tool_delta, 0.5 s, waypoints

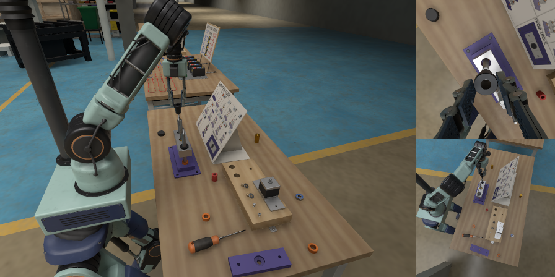R -136 417 982, 0 100 0, 100 0 -1, 37. Base. Camera 699, 0 53 85, 100 0 0

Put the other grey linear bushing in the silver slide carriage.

R500500576500499500488 B500500500
